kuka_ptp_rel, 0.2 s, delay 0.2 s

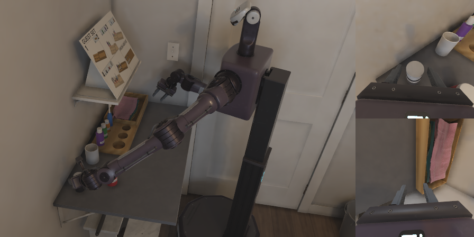R joints 2 1 -15 107 17 -75 67, 558 -147 118, 55 4 -83, 78 34 53, 45. L joints 53 70 -98 48 6 43 -102, 555 588 76, 71 -35 -61, -45 -90 0, 68. Torso joints 837. Base. Camera -232 1370 1160, 32 -75 -57, -90 -44 7

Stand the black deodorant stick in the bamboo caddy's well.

; hold
